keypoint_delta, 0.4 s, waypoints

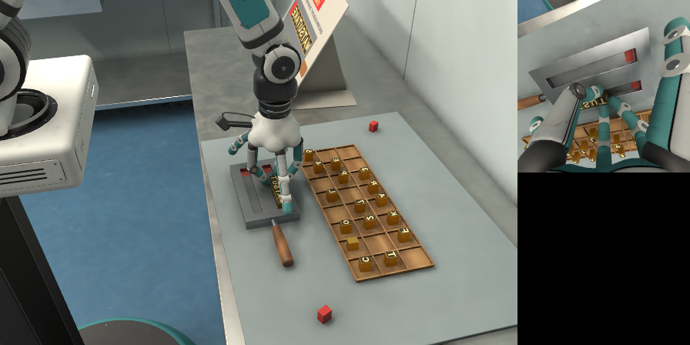R 6 610 770, -4 100 -2, 87 5 50, 16, tips 0 -15 147, 108 -35 133, 9 12 146, -9 14 147, -110 -36 132. Base. Camera 656, -2 61 79, 100 4 0

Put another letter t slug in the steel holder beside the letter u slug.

R500500500496499498504500503t500499500i500500500m501502500r499501500l499500499 B500500500
